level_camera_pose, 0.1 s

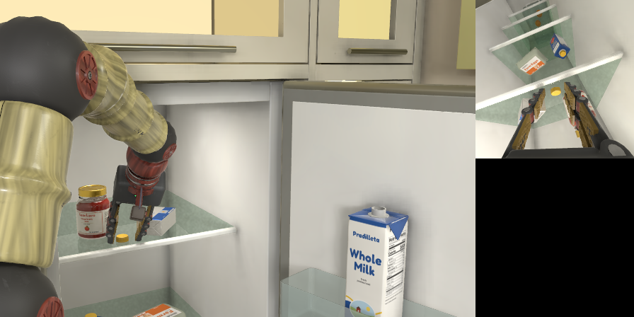R -234 347 1050, -31 78 54, -95 -19 -26, 44. Camera 1817, 0 18 98, 100 0 0
R442587512469578554405481474044

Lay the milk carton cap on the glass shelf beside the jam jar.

R445585506469578554405481474044
